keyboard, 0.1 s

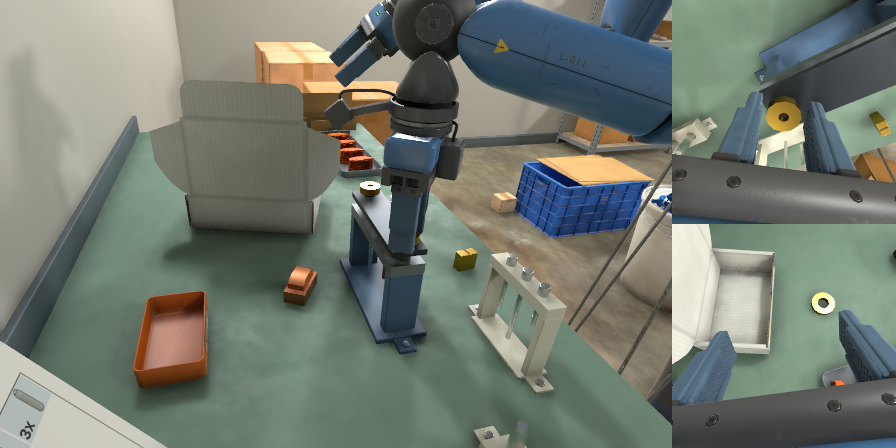R 14 132 839, -72 69 4, -11 -17 98, 94. L 91 249 433, 0 100 0, 39 0 92, 39. Base. Camera 399, 2 49 87, 100 -3 0

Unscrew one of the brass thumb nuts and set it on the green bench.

L> e11
